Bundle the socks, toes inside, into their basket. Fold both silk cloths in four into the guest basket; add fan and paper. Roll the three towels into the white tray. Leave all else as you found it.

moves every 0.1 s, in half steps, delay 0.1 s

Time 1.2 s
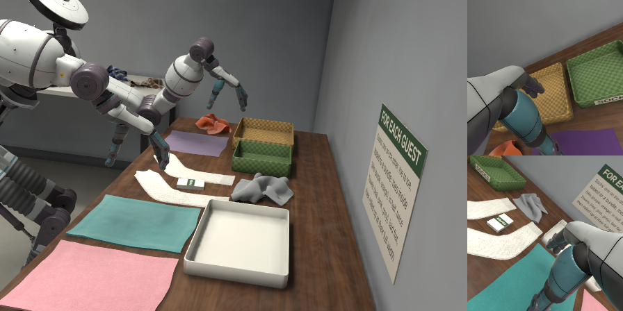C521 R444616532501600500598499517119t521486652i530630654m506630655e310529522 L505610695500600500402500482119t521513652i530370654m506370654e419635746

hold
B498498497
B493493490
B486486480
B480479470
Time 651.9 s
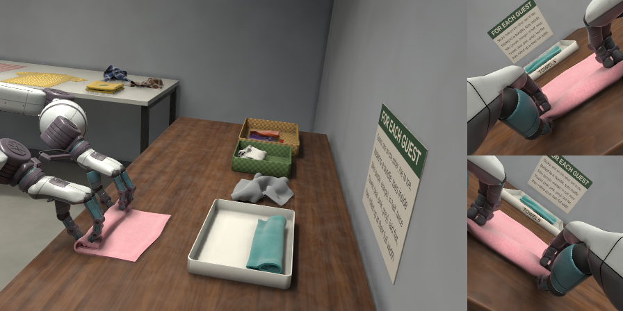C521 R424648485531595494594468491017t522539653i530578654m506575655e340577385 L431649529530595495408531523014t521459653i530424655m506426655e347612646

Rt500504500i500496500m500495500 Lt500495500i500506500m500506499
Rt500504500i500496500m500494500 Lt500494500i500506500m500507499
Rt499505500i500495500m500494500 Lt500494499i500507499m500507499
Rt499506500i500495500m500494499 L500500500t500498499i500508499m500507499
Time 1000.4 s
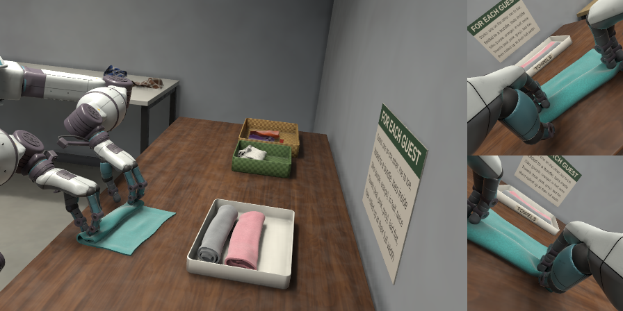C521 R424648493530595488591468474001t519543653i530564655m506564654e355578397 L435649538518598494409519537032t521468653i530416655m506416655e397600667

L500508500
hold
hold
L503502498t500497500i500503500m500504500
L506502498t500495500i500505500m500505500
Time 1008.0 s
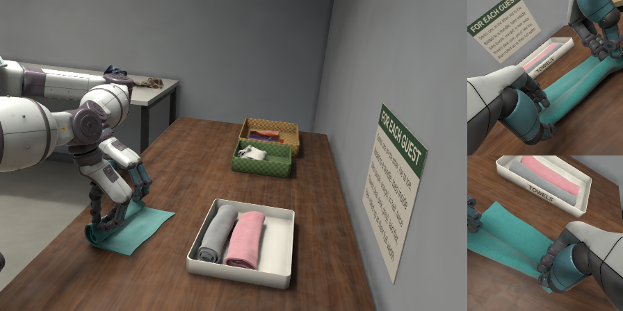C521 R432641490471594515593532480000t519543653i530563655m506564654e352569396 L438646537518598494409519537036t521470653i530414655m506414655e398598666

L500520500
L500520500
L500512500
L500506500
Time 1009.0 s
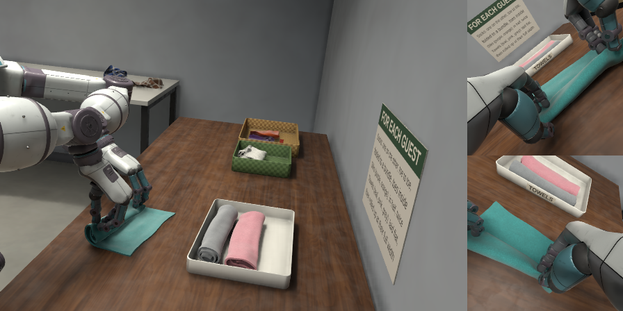C521 R432641490471594515593532480000t519543653i530563655m506564654e352569396 L438649536518598494409519537029t521466653i530416655m506417655e398599666

L509502498t500496500i500505500m500506500
L509502498t500496500i500504500
L507502500t500497499m500501499
L504502499t501492498i500505499m500503499
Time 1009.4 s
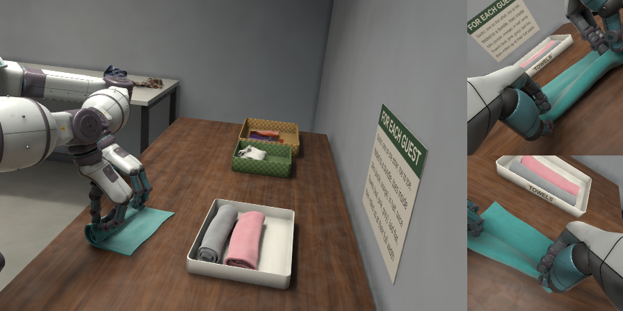C521 R432641490471594515593532480000t519543653i530563655m506564654e352569396 L440649536518598494409519537018t521462653i530423655m506424654e398599665

Lt501487497i500508498m500504499
Lt501488497
Lm500504499
Lt500495499
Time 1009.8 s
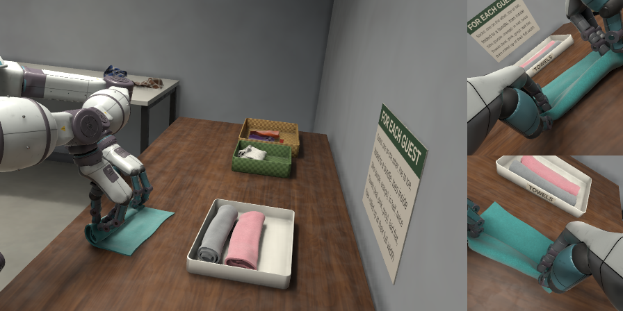C521 R432641490471594515593532480000t519543653i530563655m506564654e352569396 L440649536518598494409519537007t522454652i530427654m506427654e398599665

Lt500499500i499503499m500502500
hold
L503502500t500494498i500506498m500504499
Lt500492498i500507498
L506502501
L504502499t500492498
L504502499i500507498m501504499
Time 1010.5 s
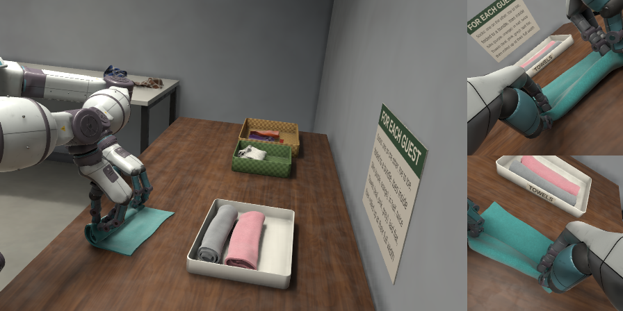C521 R432641490471594515593532480000t519543653i530563655m506564654e352569396 L441649536518598494409519537005t522454652i530428654m505428654e399599665

L504502499t500492497
Lt500491497
L503502500
hold
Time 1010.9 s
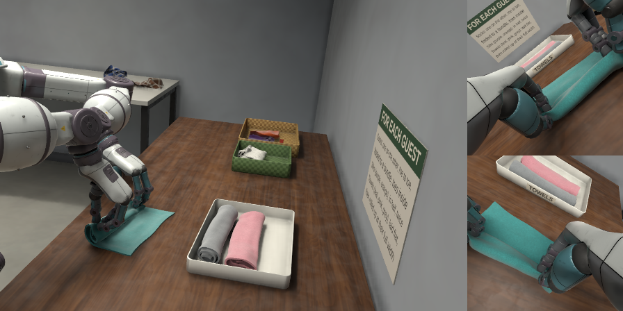C521 R432641490471594515593532480000t519543653i530563655m506564654e352569396 L441649535518598494409519537005t522454652i530429654m506429654e399599664

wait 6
L504496499503500508500
L509492498505500516500
L512488496506500521500e515470483
L509488496507500522500
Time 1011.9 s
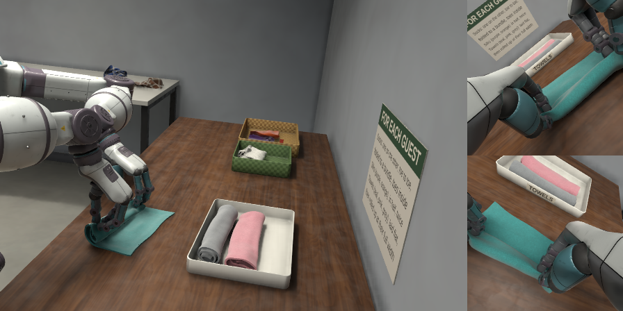C521 R432641490471594515593532480000t519543653i530563655m506564654e352569396 L442648535513599496408513537005t522454652i530429654m506429654e400598663

L510486497507500522500
L513488497507500525500
L513488497505500526500
L514486495503500528500
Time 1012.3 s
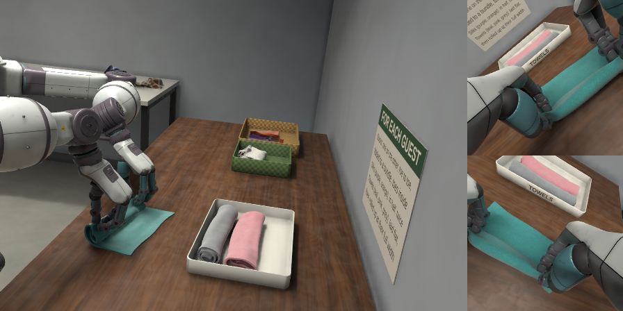C521 R432641490471594515593532480000t519543653i530563655m506564654e352569396 L443646535494600501408494538004t522454652i530429654m506429654e404592658

L515488496503502528500
L514490495504502525500
L514492495504502525500e515486473
L514492495503502523500
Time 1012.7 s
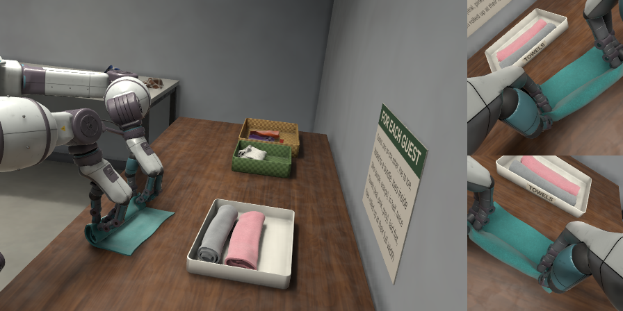C521 R432641490471594515593532480000t519543653i530563655m506564654e352569396 L445644534476597504411476538004t522454652i530429654m506430654e406590653

L510494497501502514500
hold
hold
hold
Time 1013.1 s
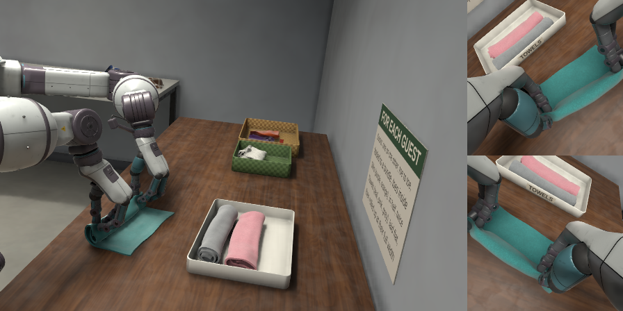C521 R432641490471594515593532480000t519543653i530563655m506564654e352569396 L447643534467594505414468539004t522454652i530430654m506430654e407589652

R510502497504498509500 L509502498502500509500
R520504493509498518500 L516504495503502520500
R526508491513498523500 L524508492504502525500
R526510491511498521500 L524508492504502525500
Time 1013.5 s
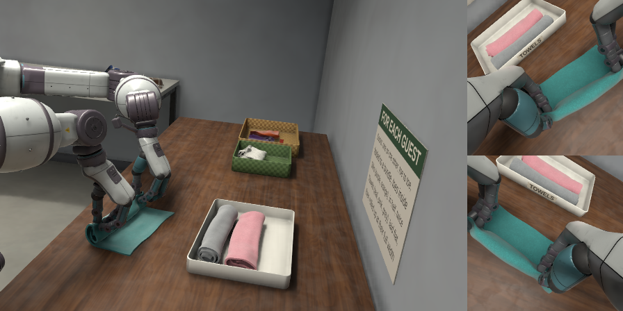C521 R434641489465592517591538481000t519543653i530563655m506564654e353570397 L448643533462592506416462539004t522454652i530430654m506430654e408590649

R524508492511500517500 L521508494503502520500
R521510494508500514500 L518508494501502517500
R518514494508498514500e517506512 L516510495501500514500
R518516494507498512500 L518512494503500513500
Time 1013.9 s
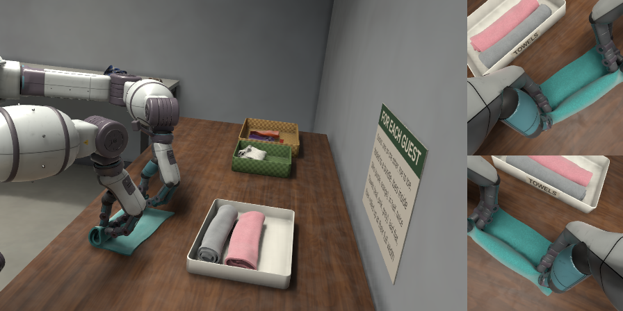C521 R438643488452584524584552486000t519543653i530563655m506564654e358573400 L452644532447584509424448539004t522454652i530430653m506430654e412592641

R518514494503500508500 L516512495502500509500
R516512495501500504500 L514510495502500506500
R514510495 L512506496e505494486
R510510497501500502500 L510506497
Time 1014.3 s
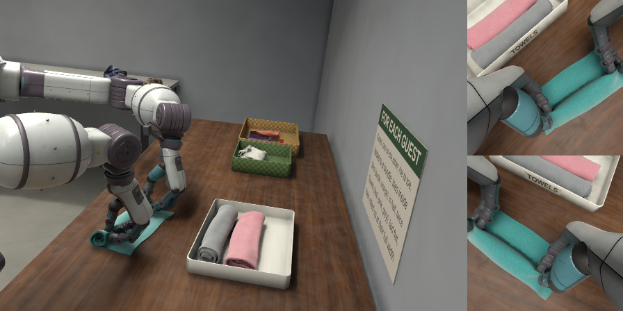C521 R442645487447581526581557488000t519543653i530562655m506564654e361574402 L455647531442581510427443538004t522454652i530430653m506430654e413592637

R506508498
L502504499
R502500499
hold
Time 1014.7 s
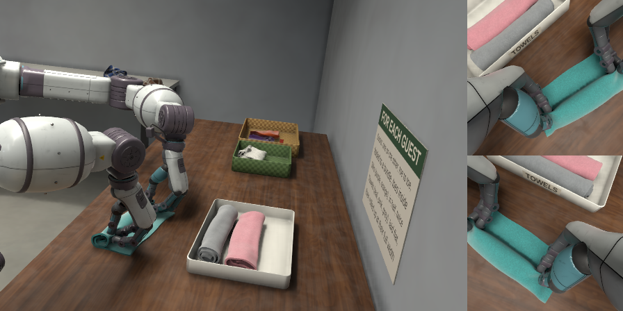C521 R443647486447580527581557488000t519543653i530562655m506564654e361575402 L456647530442581510427443538004t522454652i530430653m506430654e413592636

hold
hold
R500498500496500491500t504514496i499493497m500499499
R503496500492502483500t503503498i500505500m500508500 L500500500501502502500
R501494502490502477500t503491500i500518501m500514500
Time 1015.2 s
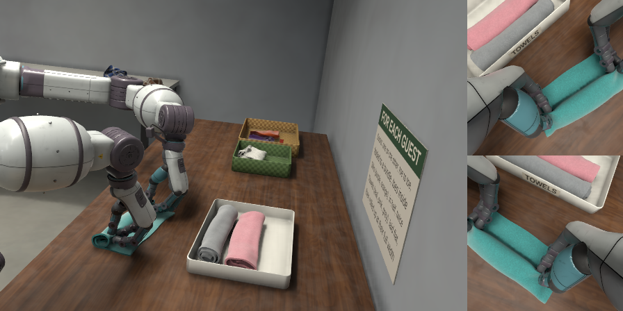C521 R444646486452584525584552486001t519544653i530564655m506566654e360574401 L456647531442581510428443538004t522454652i530430653m506430654e413592636

R501496502490502477500t502486500i500522501m500519500 L500500500500500500500
R502498499490502480500t501485501i499519500m500516501
R503496498491502482500t500492500
R504496499491502482500i500503499
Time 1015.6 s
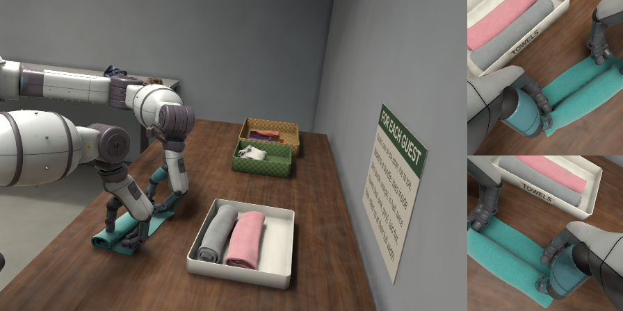C521 R445646486465592519590539482035t521530653i529586655m506585654e357572399 L456647531442581510428443538004t522454652i530430653m506430654e413592636

R504496499491500482500
R503496500491500482500e496490498
R503496500491502482500
R503496500489502483500 L500500500
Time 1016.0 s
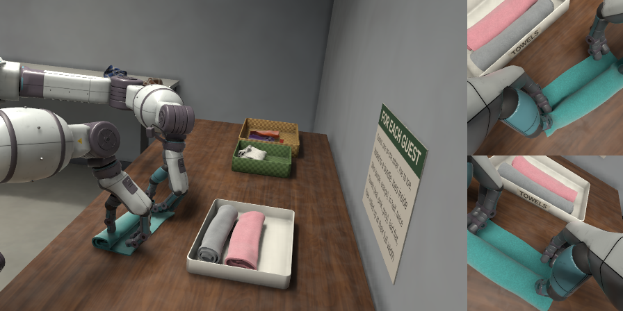C521 R446646485476596514594527479036t521529653i530586655m506586655e356571398 L456647530442581510428443538004t522454652i530430653m506430654e413592636

R504494499489500483500
R503496500489500483500
R503496500489500483500
R504496499489500483500
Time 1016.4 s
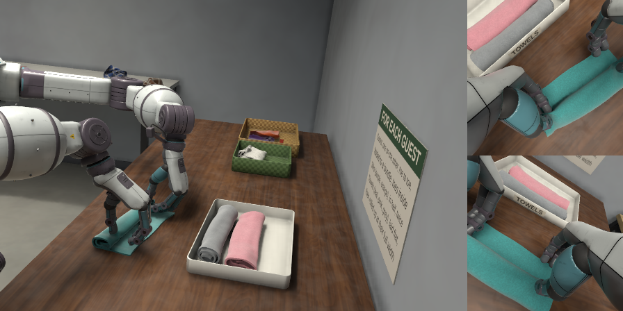C521 R447644485489599506597512477037t521529653i530586655m506586655e355570398 L456647530442581510428443538004t522454652i530430653m506430654e414593636

R504498499491500484500
R503500500494500489500
hold
hold
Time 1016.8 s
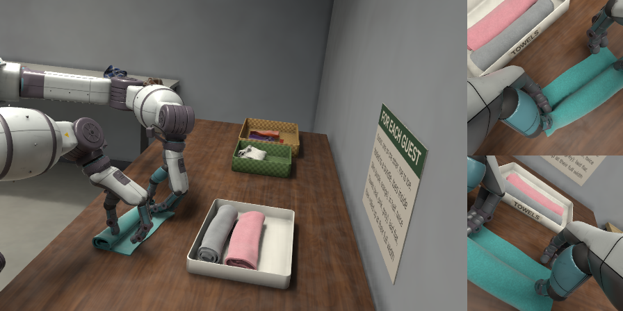C521 R448644485497600501597503477037t521529653i530586655m506586655e355571398 L456647531442581510428443538004t522454652i530430653m506430654e414593636

hold
R499488498499500498500
R499476498498500497500
R498470501499500496500
R497472502498500494500
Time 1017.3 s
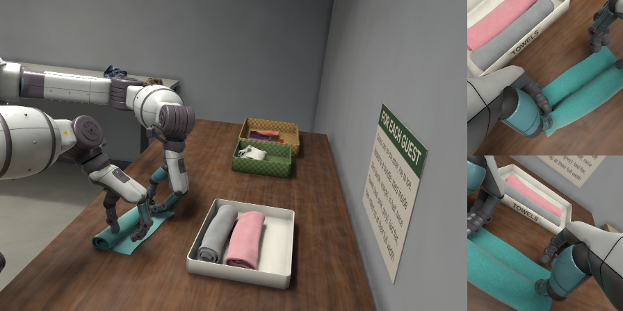C521 R448641485498600500597502477037t521529653i530586655m506586655e355570398 L456647530442581510428443538004t522454652i530430653m506430654e414593636

R482478506497500490500
R467486510495500484500e486496491
R458492514494500482500e487494493
R457492516494500482500 Le500500500
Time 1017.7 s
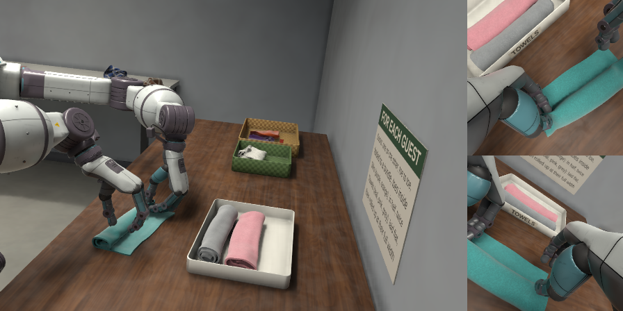C521 R445638486505600499597495477037t521529653i530586655m506586655e353569396 L456647531442581510428443538004t522454652i530430653m506430654e414593636

R458500514495500486500e490506490
R457514513496500488500e495510496
R460508513496500488500
R457512513497500490500
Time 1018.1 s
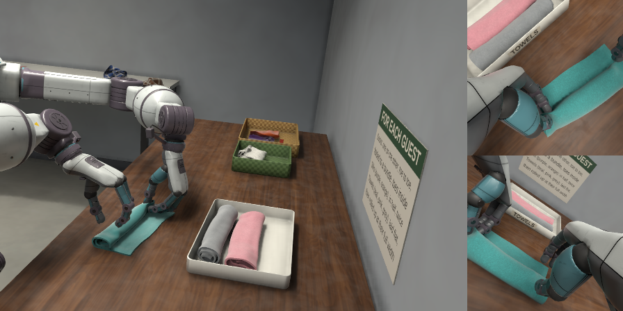C521 R436637489518598495596482477037t521529653i530586655m506586655e350570395 L456647530442581510428443538004t522454652i530430653m506430654e413592636

R472510509498500494500
hold
hold
hold
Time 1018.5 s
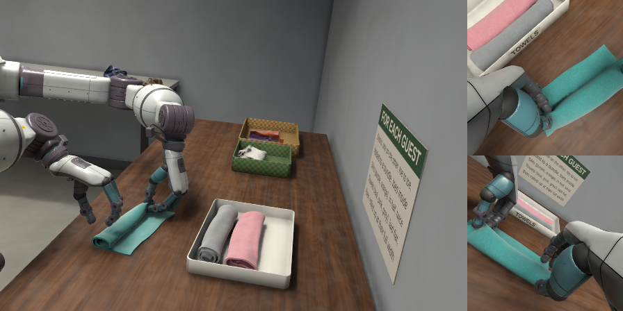C521 R431639490522597493595477477037t521529653i530586655m506586655e350572394 L456647530442581510428443538004t522454652i530430653m506430654e413592636

R500510500
R500522500
R500530500
R500530500
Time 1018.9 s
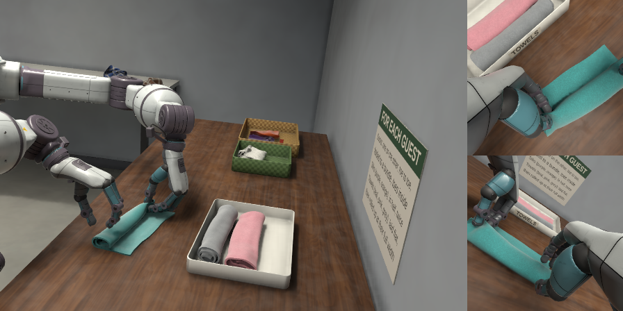C521 R432641490521597493595478477037t521529653i530586655m506586655e351574394 L456647531442581510427443538004t522454652i530430653m506430654e413592636

R502534499
R502536499e506514505
R502526499
hold
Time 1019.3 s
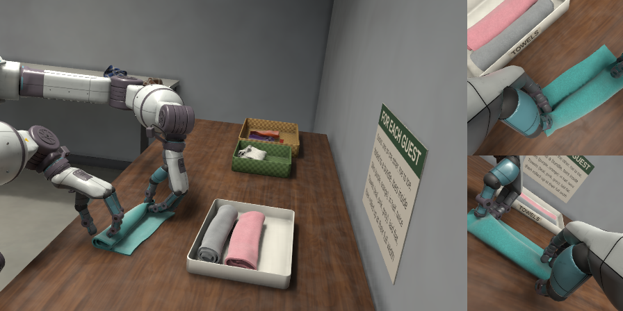C521 R432648490521597493595478477037t521529653i530586655m506586655e352576395 L456647530442581510428443538004t522454652i530430653m506430654e413592636

hold
hold
L502498499498500491500t500493498i499504499m500501499
L502498499495498481500t500503500i500496500m499494500
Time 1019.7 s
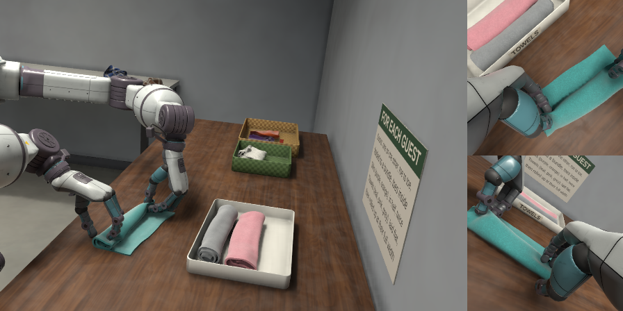C521 R432648490521597493595478477036t521529653i530586655m506586654e352577395 L456647530442581510427443538004t522454652i530430653m506430654e413592636

L502496499495498476500t499513501i500487501m499486501
L501496502495498476500t499517501i500484501m500485501
R500502500 L503496500496498478500t500515501i500487501m500489501
L504496499497498480500t500508500i500494500
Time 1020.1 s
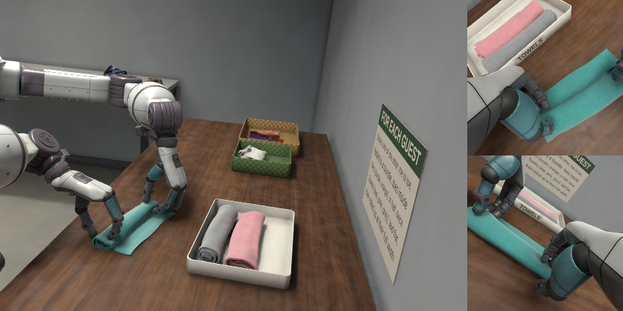C521 R432648490521597493595478477037t521529653i530586655m506586654e352577395 L457647530456589507419457539030t521467653i530416655m506416654e412592641

L503496498497498480500t500502500
L503496498495498481500
L503496498495498481500
L504496499497498480500e493492518
